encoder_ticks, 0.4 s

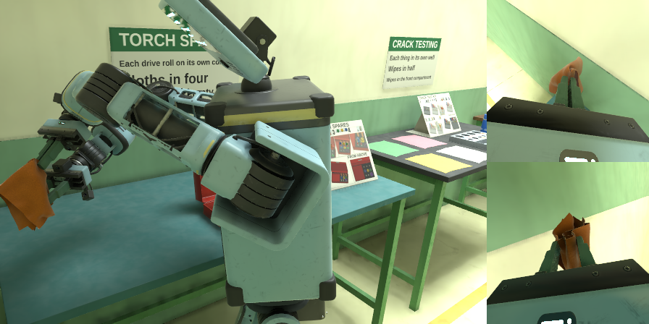R joints 105 28 -119 92 -136 -22 -130, 506 50 269, 19 96 -19, -98 20 5, 33. L joints 123 -15 -119 63 -90 116 128, 498 46 356, 27 79 -55, 93 -35 -6, 3. Torso joints 519. Base. Camera 32 886 665, 0 -95 -32, -100 -1 4
3239,2362,698,3100,499,1801,566,33,3445,1883,698,2760,1022,3363,3510,3,519,0,0,2048

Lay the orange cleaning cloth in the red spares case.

3233,2362,707,3104,503,1814,559,33,3445,1883,698,2759,1022,3363,3510,0,519,0,0,2048
